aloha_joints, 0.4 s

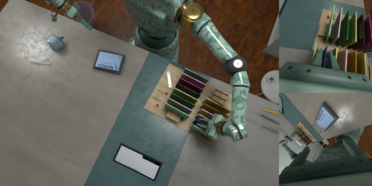R joints 86 65 -48 122 -89 103 -138, 415 -189 985, -12 62 -77, -28 -77 -57, 110. L joints 106 77 -101 50 -89 119 -152, 470 572 852, 6 -61 -79, -99 -11 0, 19. Torso joints 183. Base. Camera 765 429 1991, -20 -17 -96, -59 81 -2
[1.855, 1.345, -1.758, 0.871, -1.545, 2.073, -2.659, 0.18, 1.497, 1.140, -0.837, 2.134, -1.555, 1.793, -2.411, 1.00, 0.183, 0.000, 0.000, 0.000]

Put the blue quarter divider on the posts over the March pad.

[1.827, 1.339, -1.758, 0.860, -1.522, 2.050, -2.665, 0.18, 1.497, 1.140, -0.837, 2.134, -1.556, 1.793, -2.411, 1.00, 0.183, 0.000, 0.000, 0.000]
